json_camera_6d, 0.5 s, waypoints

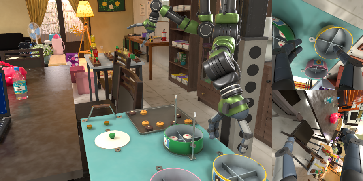R -2 -364 1558, -77 54 33, -61 -78 -14, 126, tips 0 -75 146, 12 74 147, -12 74 147. L 287 158 726, -3 95 30, 54 27 -80, 84, tips 0 51 146, 12 -50 147, -12 -50 147. Base. Camera 1288, -3 -95 -31
{"right": {"position": [-0.002, -0.364, 1.558], "rotation": [-0.181, 0.313, -0.932, -0.607, -0.781, -0.145], "gripper": 0.126, "thumb": [0.000, -0.075, 0.146], "index": [0.012, 0.074, 0.147], "middle": [-0.012, 0.074, 0.147]}, "left": {"position": [0.287, 0.158, 0.726], "rotation": [0.843, -0.138, 0.519, 0.537, 0.266, -0.801], "gripper": 0.084, "thumb": [0.000, 0.051, 0.146], "index": [0.012, -0.050, 0.147], "middle": [-0.012, -0.050, 0.147]}, "base": [0.000, 0.000, 0.000]}

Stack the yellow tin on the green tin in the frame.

{"right": {"position": [-0.002, -0.363, 1.557], "rotation": [-0.181, 0.313, -0.932, -0.607, -0.782, -0.144], "gripper": 0.126, "thumb": [0.000, -0.075, 0.146], "index": [0.012, 0.074, 0.147], "middle": [-0.012, 0.074, 0.147]}, "left": {"position": [0.303, 0.206, 0.676], "rotation": [0.661, -0.252, 0.707, 0.750, 0.181, -0.637], "gripper": 0.084, "thumb": [0.000, 0.051, 0.146], "index": [0.012, -0.050, 0.147], "middle": [-0.012, -0.050, 0.147]}, "base": [0.000, 0.000, 0.000]}
